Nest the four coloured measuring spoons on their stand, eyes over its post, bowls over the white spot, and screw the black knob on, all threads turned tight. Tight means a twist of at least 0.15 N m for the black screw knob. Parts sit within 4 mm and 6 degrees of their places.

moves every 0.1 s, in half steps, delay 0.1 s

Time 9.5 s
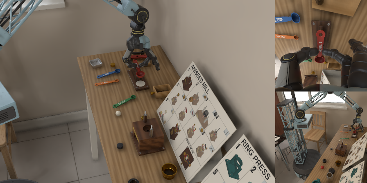C540 R503771627502599486597502526008t500481659i530594676m500512660r470594676e416636596

R502512498491498507500
R500516498
R498514500
R500514500
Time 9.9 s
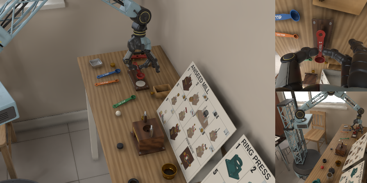C540 R503774627499598480596506527008t500481659i530594676m500512660r470594676e417641598

R502518500
R500522500
R500524500
R500522498
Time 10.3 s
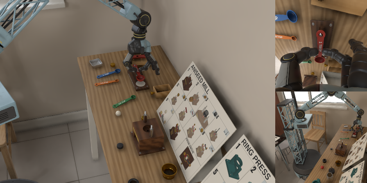C540 R503778627499598481596506527008t500481659i530594676m500512660r470594676e418643599

R500516498
R500508500
R500504500
hold
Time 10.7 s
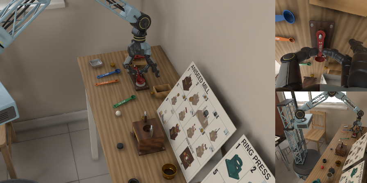C540 R503781627499598481596506527008t500481659i530594676m500512660r470594676e419645600

hold
hold
R500498500t500506497m500493497
Rt500500501m500499500
R500496500t500499500m500501500
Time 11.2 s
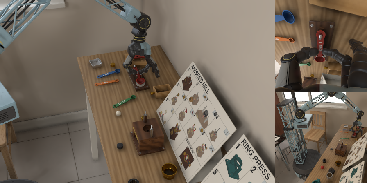C540 R503781627499598481596506527008t500481659i530594676m500512661r470594676e419645600

R500494500
R498486500t500498500m500502500
R494476499502504500500t500497500i500512495m500505500r500512495
R484464501508518499500t500494499i500520489m500508499r500520489
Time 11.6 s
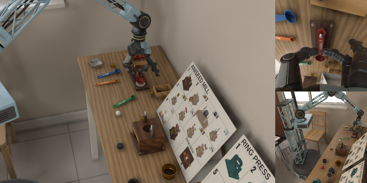C540 R503779627499598481596506527011t500479659i530594676m500514661r470594676e419644600

R471458503514534498500t500492499i500517491m500510499r500517491
R458464508523548498500t500494499i500516489m500508500r500516489
R446474508527558496500t500497499i500513490r500513490
R438486508530564491500i500510492r500510492e453428474
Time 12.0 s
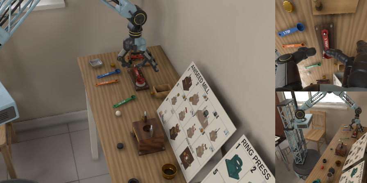C540 R496771628497600495600503499027t500473658i530616664m500523660r470616664e415634595

R433494512530568487500i500507495m500501500r500507495e445432479
R431504513529570482500
R431512511526570480500i500501499r500501499
R429520513522568475500
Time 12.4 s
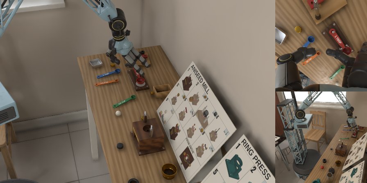C540 R482771631511598516586498449029t500472657i530624657m500525660r470624657e404619590

R429526515519566473500i500502498r500502498
R440534511514558474500
R450540510510548477500
R467540507505534483500
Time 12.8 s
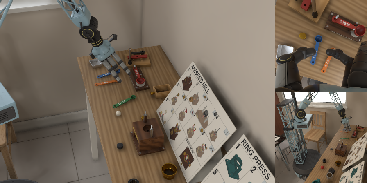C540 R468777633537591517553495415029t500472657i530623659m500525660r470623659e391614593

R477536506502520488500
R489528502501510494500
R496520501500504498500
R500508502
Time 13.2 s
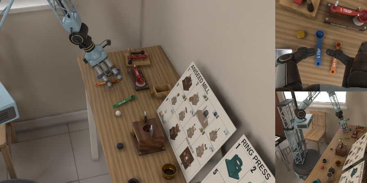C540 R464784634546588513539493408029t500472657i530623659m500525660r470623659e388619599

hold
hold
hold
R498510502t500504501i500502498m500496500r500502498
R495520503t500505501m500495500
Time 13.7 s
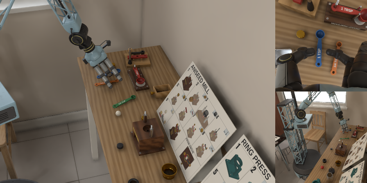C540 R464785635546588513539493408029t500472657i530623659m500525660r470623659e389620599

R498520502t500505500m500495500
R500510500t500504500i500502498m500495500
R500504500t500503500m500495500
Rt500503500m500495500
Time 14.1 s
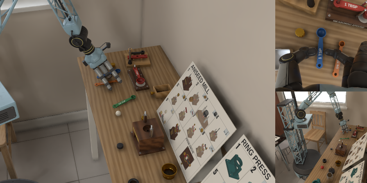C540 R463788635546588513539493408019t500477658i530622659m500520660r470622659e392622600

R500500500t500504500m500495500
Rt500504500m500495500
Rt500504500m500495500
Rt500505500m500495500
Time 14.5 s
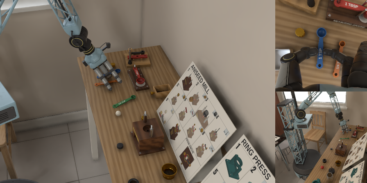C540 R463789635546588513539493408010t500480658i530622660m500514660r470622659e392622600

Rt500501498m500496498r500502498
R500500500t500505496i500499500m500491494r500499501
R502492500498498500500t500508494i500495504m500486490r500495504
R500478500i500493506m500486491r500492506
